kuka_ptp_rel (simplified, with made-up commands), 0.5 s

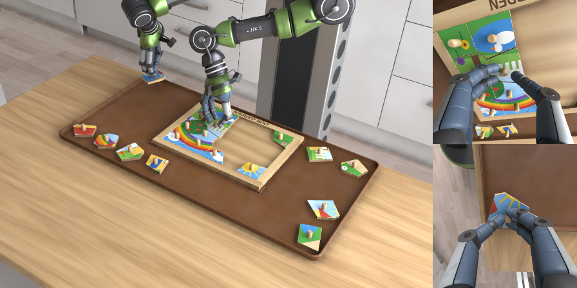R joints 32 -19 97 -25 -109 -41, 213 -356 74, 0 0 -100, 99 13 0, 0, tips 0 -8 145, 12 9 147, -12 9 147. L joints -60 7 68 -27 -100 -48, 297 -68 47, -3 -4 -100, 33 94 -5, 20, tips 0 19 145, 12 -18 147, -12 -18 146. Torso joints 779. Base. Camera 1420 594 963, -68 -40 -61, -53 85 4

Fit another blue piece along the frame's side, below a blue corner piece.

R: PTP_REL {A1 -23.12, A2 3.72, A3 -0.36, A4 11.45, A5 -0.85, A6 20.22}
R: GRIP(0.0)
L: PTP_REL {A1 10.72, A2 -6.61, A3 10.20, A4 -0.80, A5 -3.40, A6 -2.06}
L: GRIP(19.6)
